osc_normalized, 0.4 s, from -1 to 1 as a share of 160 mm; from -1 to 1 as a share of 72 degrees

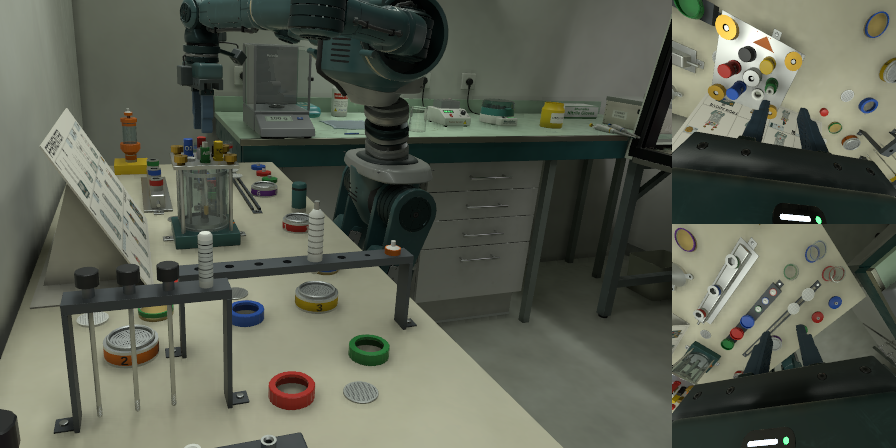R 359 -418 330, 0 0 -100, -53 -85 0, 34. L 445 157 260, 1 1 -100, -20 98 1, 40. Base. Camera 569 1323 449, -32 -89 -32, -95 32 5

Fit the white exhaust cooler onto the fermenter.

[0.000, 0.000, 0.000, 0.000, 0.000, 0.000, 0.38, -0.153, 0.561, 0.010, -0.004, -0.005, 0.190, 0.28, 0.000, 0.000, 0.000]
